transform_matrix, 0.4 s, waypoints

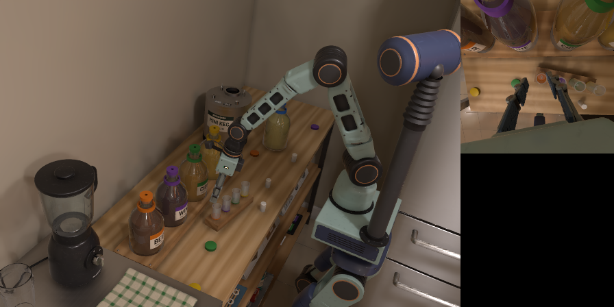R 462 140 159, 19 7 -98, 29 -96 0, 48. Base. Camera -106 1317 1219, 34 -75 -56, -88 -47 9
matrix: 0.936 0.295 0.195 0.462 0.287 -0.956 0.065 0.140 0.205 -0.005 -0.979 0.159; gripper: 0.048
base: 0.000 0.000 0.000

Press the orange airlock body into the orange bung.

matrix: 0.937 0.293 0.192 0.458 0.287 -0.956 0.059 0.131 0.201 0.000 -0.980 0.153
